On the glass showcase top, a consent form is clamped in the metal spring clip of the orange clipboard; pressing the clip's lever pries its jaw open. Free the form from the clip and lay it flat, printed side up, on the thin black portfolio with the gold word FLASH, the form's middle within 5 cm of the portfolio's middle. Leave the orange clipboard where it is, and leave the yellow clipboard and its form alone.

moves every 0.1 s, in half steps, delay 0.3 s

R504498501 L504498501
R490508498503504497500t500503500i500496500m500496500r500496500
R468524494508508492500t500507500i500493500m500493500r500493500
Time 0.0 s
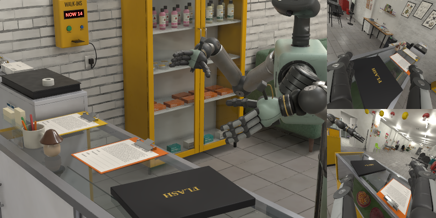C518 R525629772473507404410463522126t500425645i523574647m500574647r477574647e591676869 L545630617408530525516469594126t500576645i523426647m500426647r477426647e663656626

R447538489514512487500t500510500i500490500m500490500r500490500
R432548485519518482500t500511500i500490500m500490500r500490500
R424556483521520481500t500509499i500490499m500490499r500490499
R424558483519520480500t500507499i500489499m500489499r500489499 L501498502
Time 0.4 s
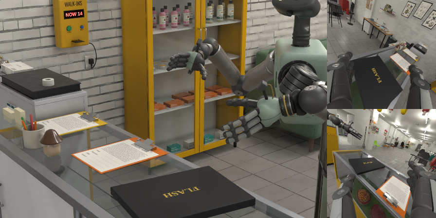C518 R520633771470512405409466525121t500429645i523568647m500568647r477568647e589675868 L545630617408530525516469594126t500576645i523426647m500426647r477426647e663656626

R423560485520522478500t500506500i500489500m500489500r500489500
R425558488520524478500t500506500i500489500m500489500r500489500
R427558488518524478500t500507500i500494500m500494500r500494500 L504498501
R431560489515522479500t500508500i500495500m500495500r500495500
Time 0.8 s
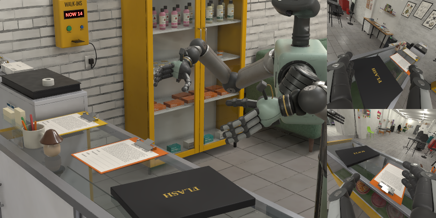C518 R503646767460531414409476533098t500440645i523555646m500555646r477555646e579670864 L544630617408530525516469594126t500576645i523426647m500426647r477426647e663656626

R436562492515520481500t500509500i500495500m500495500r500495500
R446562495513520483500t500510500
R462564497509516488500t500503500
R482564500505508495500t500513500i500491500m500491500r500491500
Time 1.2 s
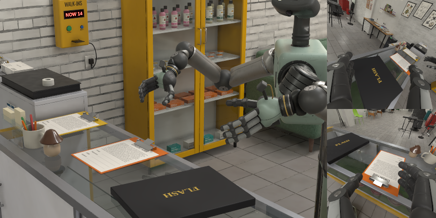C518 R486660764454549426412486546083t500446645i523547646m500547646r477547646e568665857 L544630617408530525516469594126t500576645i523426647m500426647r477426647e663656626

R496564501502504499500t500499500i500499500m500499500r500499500
R501566502t500502499i500501500m500501500r500501500
R503556503t500499499
R503544503
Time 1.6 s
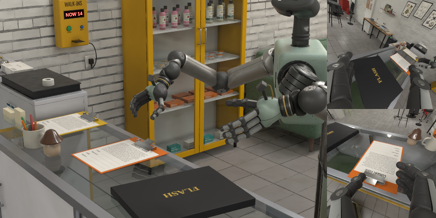C518 R478675763452557433416490553067t500455646i523540647m500540647r477540647e565666851 L544630617408530525516469594126t500576645i523426647m500426647r477426647e663656626

R501526502
hold
hold
hold
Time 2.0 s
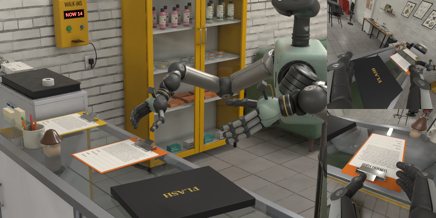C518 R478686763451557434416490553070t500455645i523543647m500543647r477543647e569673851 L545630617408530525516469594126t500576645i523426647m500426647r477426647e663656626

hold
hold
R503496503
R505494503
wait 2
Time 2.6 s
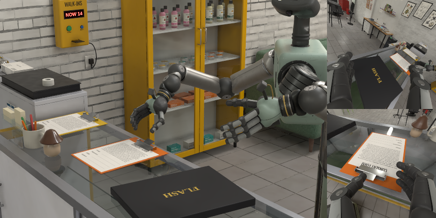C518 R478687763451557434416490553070t500455645i523543647m500543647r477543647e569673851 L545630617408530525516469594126t500576645i523426647m500426647r477426647e663656626

hold
R495510495500498500500
R488520489
R494524492
R500526498
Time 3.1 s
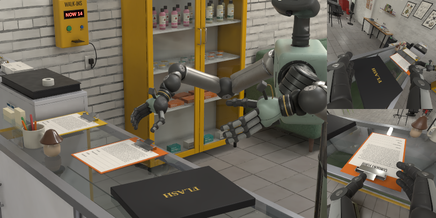C518 R478686763451557434416490553070t500455645i523543647m500543647r477543647e570673851 L545630617408530525516469594126t500576645i523426647m500426647r477426647e663656626

R503522503
R503520503
R503520503
R503520503
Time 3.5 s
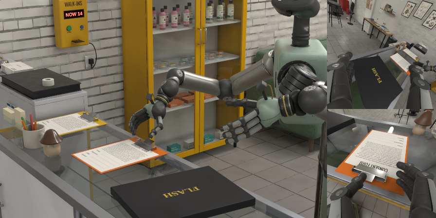C518 R476692762452557433416490553070t500455645i523543647m500543647r477543647e569675849 L544630617408530525516469594126t500576645i523426647m500426647r477426647e663656626

R503520503
R501516502t500499501
hold
hold
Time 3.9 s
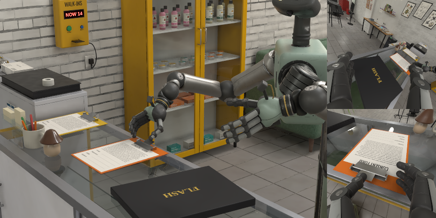C518 R476694762452556433416491553069t500456644i523543647m500543647r477543647e571676849 L545630617408530525516469594126t500576645i523426647m500426647r477426647e663656626

R499514498504486501500
R495514495504472501500
R494514492504466501500
R496514493504466501500
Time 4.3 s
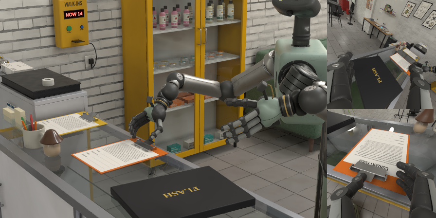C518 R476695762453556432415491552069t500456645i523543647m500543647r477543647e571677849 L545630617408530525516469594126t500576645i523426647m500426647r477426647e663656626

R498514491503466503500t500498501
R498514491503466503500
R500514490504466501500t500497500e452438468
R500512490504468501500t500496500e455432466
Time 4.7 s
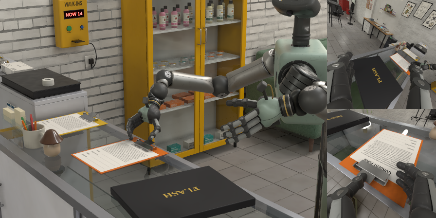C518 R474695759471556422405491529068t500457645i523543647m500543647r477543647e563670845 L545630617408530525516469594126t500576645i523426647m500426647r477426647e663656626

R499500496503480503500t500495500e471452476
R500486500
R503476503t500494500
R500464502e498476510
